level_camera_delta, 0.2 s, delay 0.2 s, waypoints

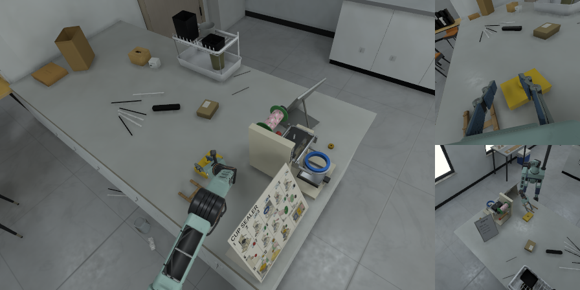R -205 1121 781, -50 56 66, 79 0 61, 62. Base. Camera 1243, -9 78 62, 99 11 0

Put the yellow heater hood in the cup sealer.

R503502504501499499500 B500500500
